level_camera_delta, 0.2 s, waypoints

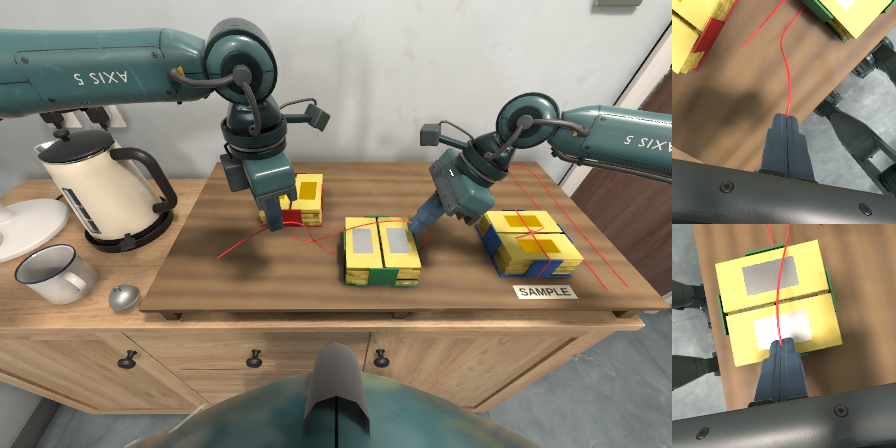R 136 337 336, -47 88 1, 1 -1 100, 0. L -90 287 295, -1 100 0, 44 1 -90, 0. Base. Head 0 45. Camera 1285, 0 71 71, 100 0 0

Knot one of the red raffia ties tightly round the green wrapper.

R500501501500500500500 L523486503497465502501 B500500500 E501500
